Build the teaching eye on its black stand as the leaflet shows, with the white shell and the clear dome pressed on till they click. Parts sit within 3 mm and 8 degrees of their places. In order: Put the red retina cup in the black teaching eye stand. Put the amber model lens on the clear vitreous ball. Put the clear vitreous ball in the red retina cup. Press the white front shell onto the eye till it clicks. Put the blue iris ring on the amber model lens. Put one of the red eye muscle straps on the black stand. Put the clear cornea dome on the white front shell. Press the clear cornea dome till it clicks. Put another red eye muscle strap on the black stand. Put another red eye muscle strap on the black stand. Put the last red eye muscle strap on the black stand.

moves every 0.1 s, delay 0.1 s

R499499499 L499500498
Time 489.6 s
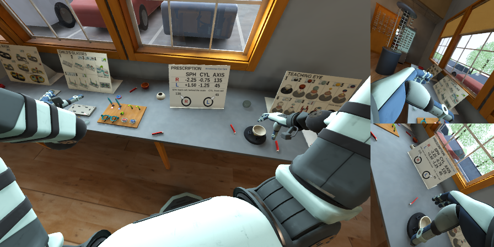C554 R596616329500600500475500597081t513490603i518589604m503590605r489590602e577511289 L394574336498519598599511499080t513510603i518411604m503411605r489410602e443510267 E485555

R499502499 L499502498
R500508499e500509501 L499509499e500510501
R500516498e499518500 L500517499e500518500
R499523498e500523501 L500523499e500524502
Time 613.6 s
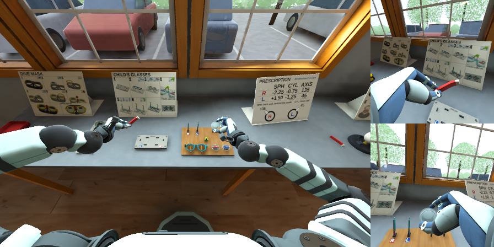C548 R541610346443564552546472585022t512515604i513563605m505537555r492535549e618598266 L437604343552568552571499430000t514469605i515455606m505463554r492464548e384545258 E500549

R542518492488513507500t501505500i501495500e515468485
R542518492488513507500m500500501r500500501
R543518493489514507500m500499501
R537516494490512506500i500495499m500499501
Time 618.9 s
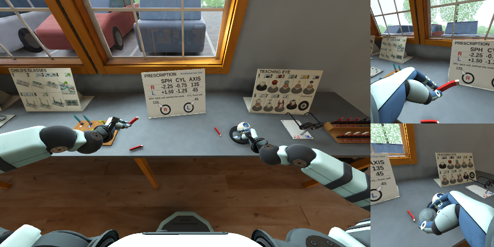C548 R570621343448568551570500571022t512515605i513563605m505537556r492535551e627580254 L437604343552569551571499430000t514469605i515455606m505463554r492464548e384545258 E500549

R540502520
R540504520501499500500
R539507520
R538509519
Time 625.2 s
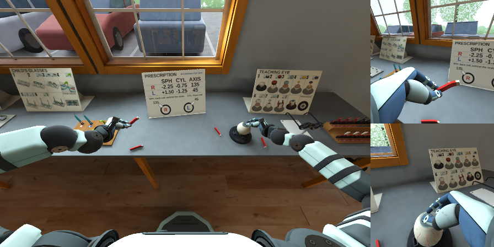C548 R593629368445565552569501572002t513528604i515547604m505536562r492534555e625585260 L437604344552568552571499430000t514469605i515456606m505463554r492464548e384545260 E500549

R498502497m500500497
R499491496r500500498
R507484490t499501500i499499500m500500499r500500499
R516481482t499493501i498507501m500500502r500500502
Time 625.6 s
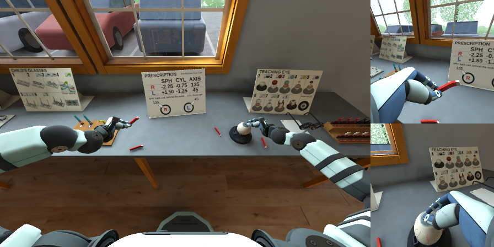C548 R592628366445566550569503572000t514533603i515545604m505537558r492534552e625584259 L437604343552569551571499430000t514469605i515456606m505463554r492464548e384545258 E500549

R518486478t499489502i498511502m500500504r500500504
R516491481i499510501m500500504
R509496490m500500502
R503499497t500498500m500500501
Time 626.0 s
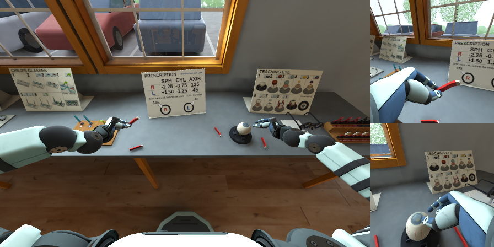C548 R599622359445566550569503572009t512524605i513554605m505536561r492534555e628577251 L437604343552568552571499430000t514469605i515456606m505463554r492464548e383545258 E500549

hold
hold
R487484500503493501500t500499500i500501500 L510487502499506496500
R475468502506486502500t500496500i500504500 L520476507498513492500
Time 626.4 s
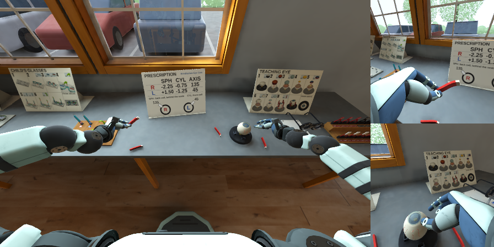C548 R600622358444566550569503572012t513522605i513557605m505537562r492534555e628577249 L437604343552569551571499430000t514469605i515456606m505463554r492464548e384545258 E500549

R470462503507483503500 L525472509498516491500
R469462503507483503500 L526475510497516491500
R469463503507483503500t500498500 L525481510497515491500
R470462503507483504500 L525488510497516491500
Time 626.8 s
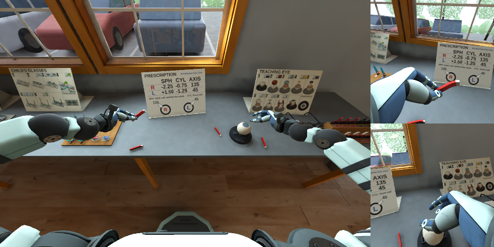C548 R588608360432560542551498586017t512519605i513560605m505537562r492534555e628576251 L447594347568563537555489417000t514469605i515456606m505463554r492464548e384543258 E500549

R470463504507483504500 L523494509498516491500
R469462503507483503500 L524497509498516490500
R469464503507483503500 L524499509497515490500
R468464503507483503500 L525500509497515491500
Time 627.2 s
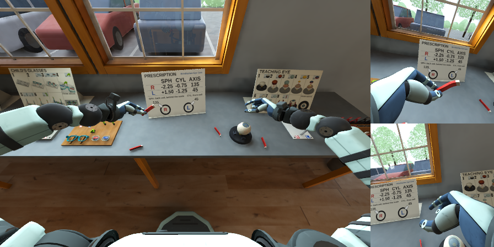C548 R575592361420552529529491595018t512518605i513561605m505537562r492534555e627576257 L458590350583554517532480408000t514469605i515456606m505463554r492464548e386543263 E500549

R467469504507483503500 L525501509498515491500
R466474504507483504500 L525501510498516490500
R468482504507483504500 L525501510497516490500
R470488504507483503500 L526500510497515491500
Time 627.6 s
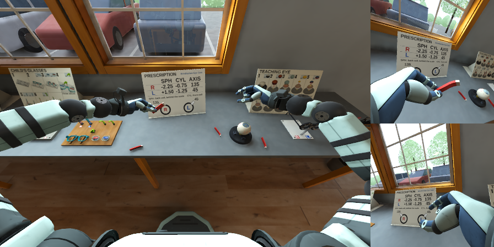C548 R560579363412546513505482598018t512518605i513561605m505537562r492534555e623576267 L469590354590542495507473404000t514469605i515456606m505463554r492464548e391544273 E500549

R471493503507483503500 L526500509497515491500
R471496503507483504500 L527500509498515491500
R470498503507483504500 L527501509498515491500
R469499504507483503500 L526501509497515490500
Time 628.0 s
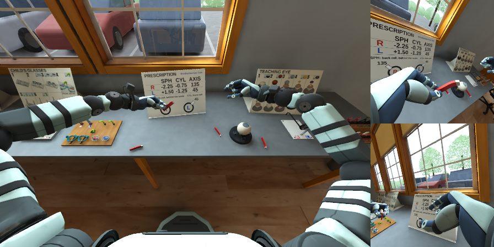C548 R548575364409541494481472594018t512518605i513561605m505537562r492534555e617578278 L481590358592530472482470407000t514469605i515456606m505463554r492464548e399549286 E500549

R469499504507484503500 L526501509497515490500
R468500503507484503500 L527501509497515491500
R468499503507484504500 L527500509498515491500
R468499503507483504500 L526500508498515491500
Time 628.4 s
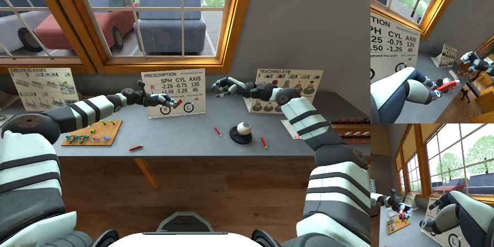C548 R535575366411539476461462584018t512518605i513561605m505537562r492534555e607577289 L492590362586516451457470415000t514469605i515456606m505463554r492464548e411559298 E500549

R468501502507484503500 L516501504498509494500
R468503498506487502500 L505500500
R467506491503492501500
R471508486
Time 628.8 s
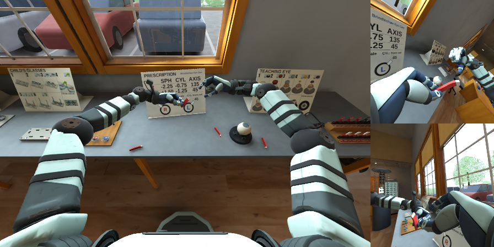C548 R521576366417538460445452569018t512518605i513561605m505537562r492534555e593575299 L499591364579507439443472423000t514469605i515456606m505463554r492464548e421568303 E500549

R483506490
R495502496
hold
hold
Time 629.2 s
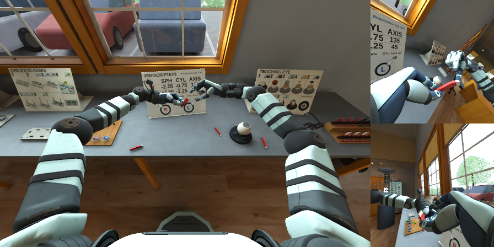C548 R514579364418538458444451567018t512518605i513561605m505537562r492534555e592578300 L499590364579507440444472422000t514469605i515456606m505463554r492464548e421568304 E500549

hold
hold
R500499497 L500499497
hold
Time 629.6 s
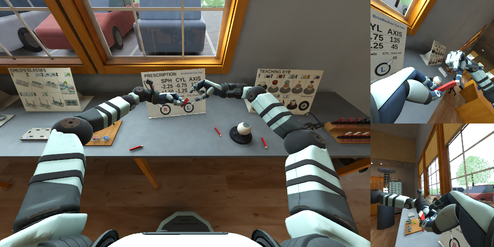C548 R514579363418538458444452567018t512518605i513561605m505537562r492534555e592578300 L499590364579507440444472422000t514469605i515456606m505463554r492464548e421568304 E500549

hold
hold
R492504498502499502500t501503500i500497500
R485509497504498504500t501504500i500498500
R482510495t501508499i501494499m500500498r500500498
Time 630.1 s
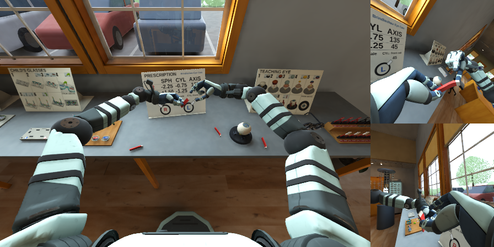C548 R513579363417538458444450566017t512518605i513560605m505537562r492534555e591578300 L499590364579507440444472422000t514469605i515456606m505463554r492464548e421568304 E500549

R484507493t500501500i500498500m499500500r500499500
R490503494t500503500i500498500m499500500r500499500
R497500496500500501500t500505499i500496499m500500498r500500499
Rt499499500i499500500m500500501r500501501
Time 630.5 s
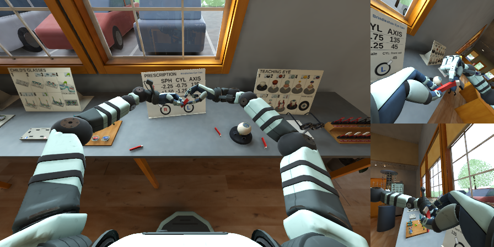C548 R506583361417536458444447564011t513523604i513557605m505536562r492533555e589582301 L499590363579507440444472422000t514469605i515456606m505463554r492464548e421568304 E500549

L500499498
Rm500500502r500500501
hold
Rt500499500
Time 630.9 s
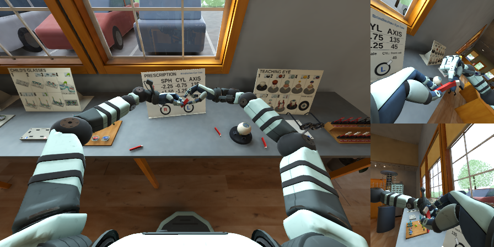C548 R506582361417536458445447564012t512522604i513557605m505536562r492534555e589582301 L499590363579507440444472422000t514469605i515456606m505463554r492464548e421568304 E500549

hold
R501500498
Rt500504500i500497500
R501499498t500505500i500496500
Ri500496500 Lt502492498i500508497
R500499498t500504500i500495500
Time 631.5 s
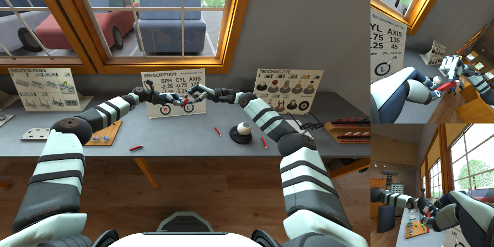C548 R507583361417536458445447564007t512525604i513554605m505536562r492534555e590582301 L499590363579507440444472422000t514469605i515456606m505463554r492464548e421568304 E500549

Rt500504500i500495500
Rt500504500i501495500
Rt500502499i500498499
Rt501506498i501494498m500500498r500500498
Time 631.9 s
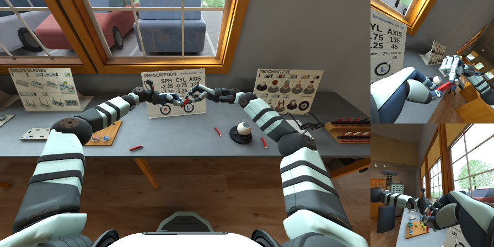C548 R507582361417536458445447564004t513528605i513551606m505536562r492534555e590582301 L499590363579507440444472422000t514469605i514456606m505463554r492464548e421568304 E500549

Rt501507498m500500497
Rt501508498i501493498r500500497
Rm500500497
Rt500505498i501494498m500500497r500500498
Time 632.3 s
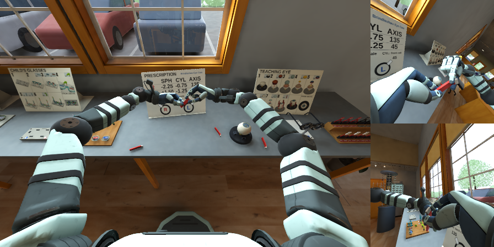C548 R507583361417536458445447564002t513529604i513550605m505537560r492534553e590582301 L499590363579507440444472422000t514469605i514456606m505463554r492464548e421568304 E500549

Rt500503499i500497499r500500498
Rt500502500i500498500m500500499r500500499
Rt500501500i500501500m500500502r500500501 Lt500492497
Rt501500500m500500502
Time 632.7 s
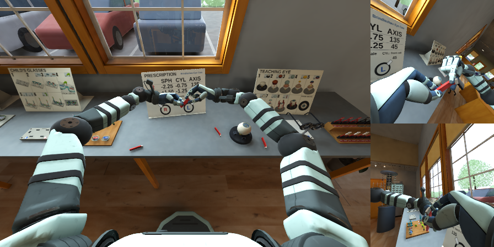C548 R507583361417536458445447564003t513528604i513551606m505537557r492534551e590582301 L499590363579507440444472422000t514469605i514456606m505463554r492464548e421568304 E500549

Ri500501500
Rt500499500
Rt500499500i500501500
Rt500495500i500505500
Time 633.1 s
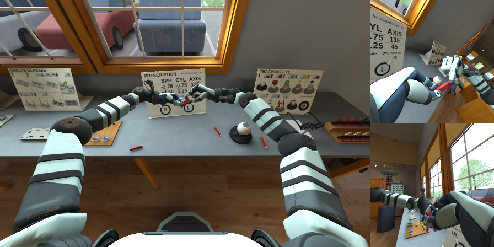C548 R507583361417536458445447564005t513527605i513552606m505537559r492534552e590582301 L499590363579507440444472422000t514469605i514456606m505463554r492464548e421568304 E500549

Rt500492500i500508500m500500501r500500502
Rt500492500m500500502
Rr500500502
Rm500500502
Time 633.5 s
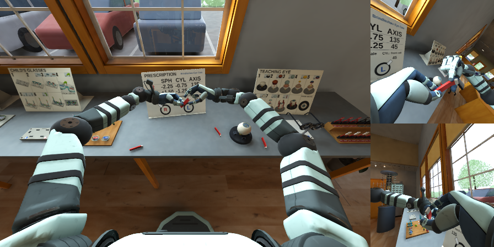C548 R507583361417536458445447564016t513520605i513559606m505537561r492534554e590582301 L499590363579507440444472422000t514469605i514456606m505463554r492464548e421568304 E500549

Rr500500501
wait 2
R505497501
R513493506
R515492507
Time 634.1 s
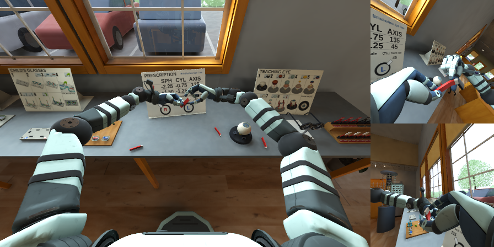C548 R508582362417536458445447564018t513518605i513560606m505537562r492534555e590582301 L499590363579507440444472422000t514469605i514456606m505463554r492464548e421568304 E500549

R508495503
R502498499
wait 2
R498503499495500501500t500501500i500499500
R495507498491500503500t500505499i500494499m500500499
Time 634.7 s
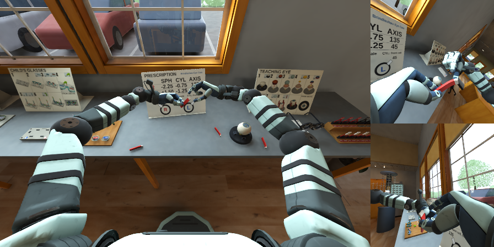C548 R511580364417536458445447564018t513518605i513560606m505537562r492534555e590580301 L499590363579507440444472422000t514469605i514456606m505463554r492464548e421568304 E500549

R490507495493500502500t500502500i500498500m500500501
R488505493497500501500t500502500i500498500m500500501e493510502 Lt499492498
R492502494t500505499i500495499m500500499r500500499
Rt500499500i500499500m500501500r500500501
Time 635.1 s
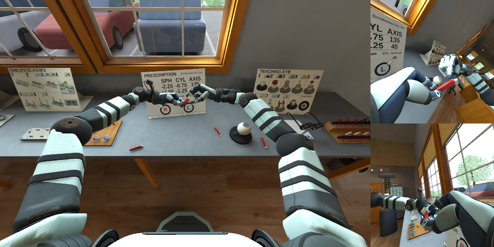C548 R508583363416530455446452569014t513521604i513558605m505536563r492534555e588584301 L499590363579507440444472422000t513469605i514456606m505463554r492464548e421568304 E500549

R500499498t500500501m499500500
Rt500498501m500500501r500500501
Ri499501500
hold
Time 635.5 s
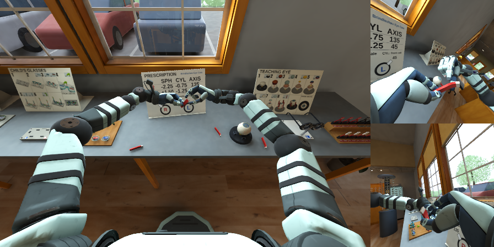C548 R507583362416529455446452569013t513521605i513556605m505537562r492534556e588585301 L499590363579507440444472422000t512469605i514456606m505463554r492464548e421568304 E500549

R499498497 Lt502492497
R498498494
R499498494t500505500i500497500
Rt500506500i501495500
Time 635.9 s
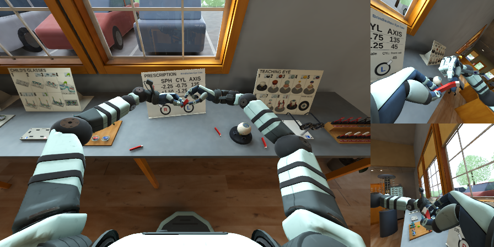C548 R507583361416529455446452569013t513521605i512557605m505537562r492534556e588585301 L499590363579507440444472422000t513469605i514456606m505463554r492464548e421568304 E500549

Rt500506500
Rt500506500i501495500
Rt500506500i500495500
Rt500502499i500499499
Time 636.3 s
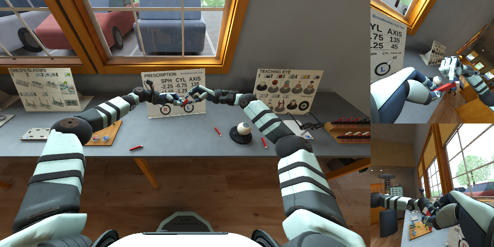C548 R507583361416529455446452569004t513528605i513552606m505537562r492534556e589585300 L499590363579507440444472422000t513469604i514456606m505463554r492464548e421568304 E500549

Rt500506498i500495498m500500499r500500499
Rt500507497i501493497m500500497r500500497
Rt500508498i501492498
Rt501507498m500500497
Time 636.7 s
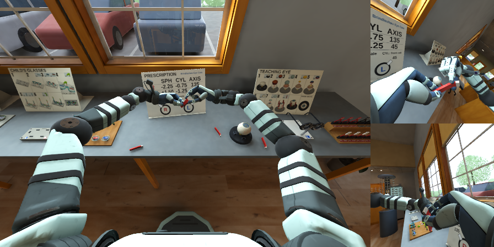C548 R507583361416529455446452569003t513529605i513551605m505537561r492534554e589585300 L499590363579507440444472422000t513469604i514456606m505463554r492464548e421568304 E500549

Rm500500497r500500498
Rr500500498
hold
Rm500500497r500500498 Lt501496499i501504499
Lt501500500i500501500
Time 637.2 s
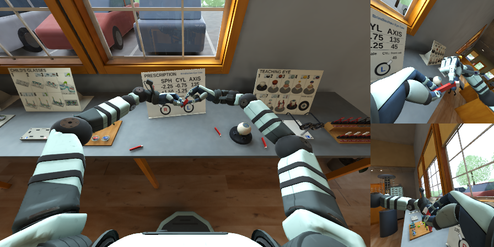C548 R507583361416529455446452569003t513529605i513551605m505537558r492534551e589585300 L499590363579507440444472422000t513469604i514456606m505463554r492464548e421568304 E500549

Lt500501500i500499500
Rm500500498r500501498 Lt500501500
Lt500501500i500499500
Li499497500
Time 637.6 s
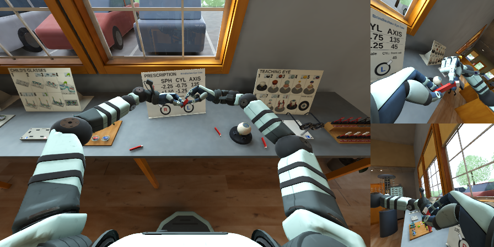C548 R507583361416529455446452569003t513529605i513551605m506537555r492534550e589585300 L499590363579507440444472422000t513471605i514456606m505463554r492464548e421568304 E500549

Lt500504499i499492499
Lt500508499i498482499m500501504r500501504
Lt500509500i499486498m500501506r500502505
Lt500505500i499492500m500502504r500502505
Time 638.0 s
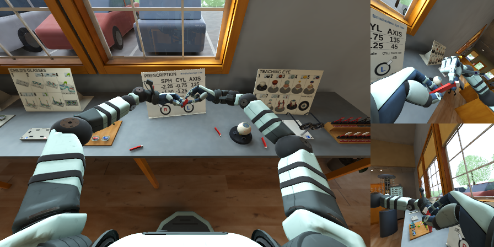C548 R507583361416529455446452569003t513529605i513551605m506537554r492535548e589585300 L499590363579507440444472422005t513475604i513450605m506463555r492465548e421568304 E500549

Lt500500501i500500501m500501503r500501504
Lt500498500i500502501m500500502
Lm500500502r500500502
hold
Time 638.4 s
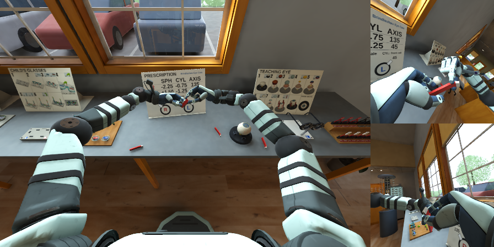C548 R507583361416529455446452569003t513529605i513551605m506537554r492535548e589585300 L499590363579507440444472422012t512478605i512443606m506464560r492466555e421568304 E500549

Lm500499502
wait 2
R505498501 L486496509
R511496503500501500500 L475494518501499501500
R516496503498505500500 L479493514501494504500
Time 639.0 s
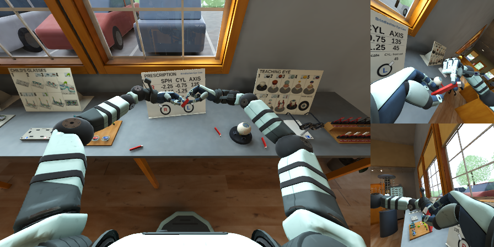C548 R508582362416529455446452569003t513529605i513551605m506537554r492535548e589585301 L495589367580508440444472422011t513478604i513443606m506463562r492466555e422569304 E500549

R519497499497510500500 L490493503502489507500
R522498494496515500500 L496490497503485508500
R523498491495517500500 L498490495503484509500
R523500492494518500500 L498491496503484509500
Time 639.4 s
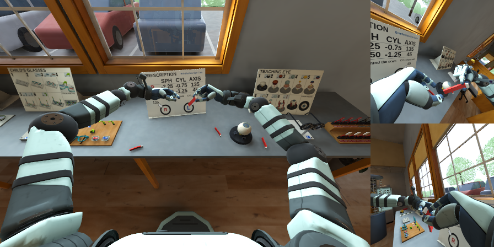C548 R516582362409528468459455579003t513529605i513551605m506537554r492535548e597588295 L491587369587517454460470413011t513478604i513443606m506463562r492466555e417561301 E500549

R521502494495518501500e527506473 L498493497503485509500
R521504495495518501500e527499472 L496495497503485510500
R521506494494518501500 L493498494503484510500
R521508492494518501500 L482506488503484509500
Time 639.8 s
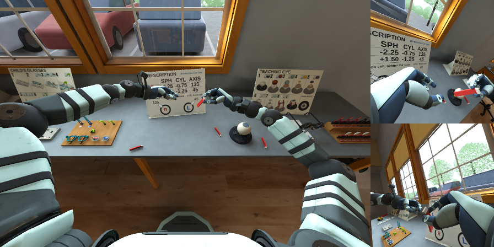C548 R525583361404525491482462591003t513529605i513551605m506537554r492535548e610590282 L490585369592531476485470406011t513478604i513443606m506463562r492466555e411547294 E500549

R521511492494518500500 L471515482503484509500
R520513493495518500500 L464521479503485509500
R519514494495518500500 L464523479503485509500
R520515494494518500500 L464524479503485509500
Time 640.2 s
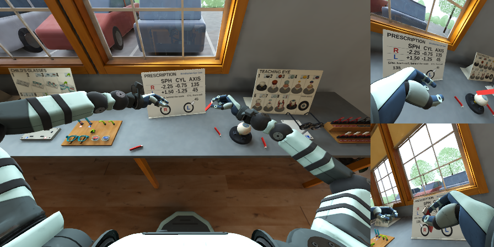C548 R535588359404525515507470595003t513529605i513551605m506537554r492535548e618590271 L478592363590544499511474404011t512478604i513443606m506463562r492466555e402540284 E500549

R521515494494518501500 L465523479503485510500e480504478
R521516493495518501500t499507498r500501500 L465524479503485510500
R520515493495518500500 L466524479502485509500
R519514494494518500500 L466524479502485509500
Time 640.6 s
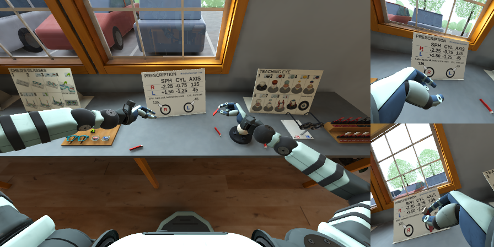C548 R544594357411526538533478592003t512529605i513551605m506537554r492535548e623589262 L463603355581555520536481408011t512478604i513443606m506463562r492466555e393541274 E500549

R520515494494518500500 L465524479503484509500
R520516494494518500500 L466524480503484509500
R520515494495519500500 L466524480503485509500
R519515494495519501500 L466524480503485509500
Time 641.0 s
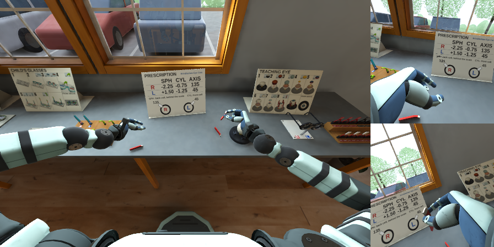C548 R553601356424530558556486581003t511529605i513551605m506537554r492536548e625587258 L448613347566564540558491419011t512478604i513443606m506463562r492466555e387546266 E500549

R519515495494518501500t502507498 L468523480503485509500
R519514495494518500500e497510500 L481514487501491506500
R520515495495518500500 L493505495500497502500
R520515495495518501500
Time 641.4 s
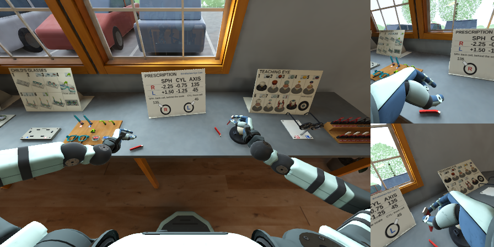C548 R562608354442535573576492564003t512529605i513551605m506537554r492536548e625590257 L437621342552569551570500429011t512478604i513443606m506463562r492466555e383551262 E500549

R519514496495518500500
R516511496496515500500
R513509497496512500500
R511507498497511500500e488509523
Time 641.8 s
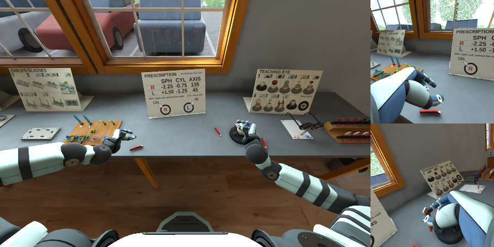C548 R570614353460541582589496545003t512529605i513551605m506537554r492536548e622596259 L437622341552569551571499429011t512478604i513443606m506463562r492466555e383552262 E500549

R507507498498509501500e486500533
R502507498498506501500e488485538
R504504499498505500500e492472536
R504503499498504500500e492465532 Le501500501
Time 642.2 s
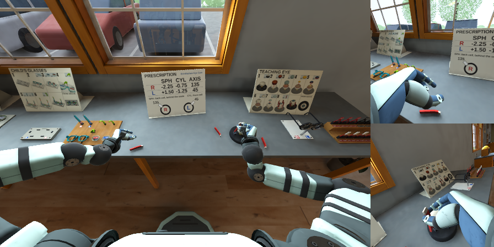C548 R573617352469544584594499535003t512529605i513551605m506537554r492536548e617595270 L437622342552569551571499429011t512478604i513443606m506463562r492466555e383552262 E500549

R502503498498504500500e491460528 Le501500501
R507503498499505500500
R510502497499506499500e494467515 Le502500502
R507503496498506499500e494472512
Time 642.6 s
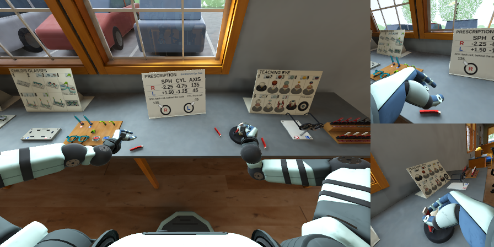C548 R576619352475545585596500529003t512529605i513551605m506537554r492536548e615581280 L437622341552569551571499429011t512478604i513443606m506463562r492466555e383552262 E500549

R507503497498507499500e494481508
R512510495496511500500e496493506
R517513495495516500500e497501504
R518515496494518501500e499513502
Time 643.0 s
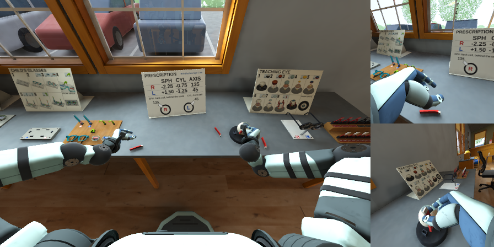C548 R581621351487549586599500515003t512529605i513551605m506537554r492536548e612571284 L437621341552569551571499429011t512478604i513443606m506463562r492466555e383552262 E500549

R518517498495516501500e500521499
R517522502496510500500e502529495
R514522505498505500500e502531493
R508513503e500519496
